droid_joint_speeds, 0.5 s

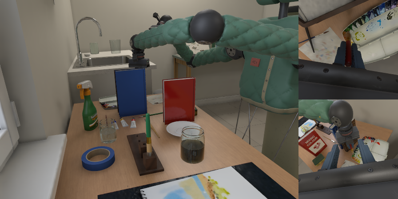R joints -14 71 50 132 100 -64 -1, 558 -469 373, 74 52 -43, 58 -82 1, 45. L joints 105 -8 -100 78 -73 81 -52, 683 -365 150, 0 0 -100, 70 -72 0, 13. Torso joints 493. Base. Camera 1076 780 439, -34 -88 -32, -93 38 -4

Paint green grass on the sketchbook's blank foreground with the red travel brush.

[0.00, 0.00, 0.00, 0.00, 0.00, 0.00, 0.00, 0.59, -0.01, 0.00, -0.01, 0.00, -0.01, -0.01, 0.00, 1.00, 0.000, 0.000, 0.000, 0.000]
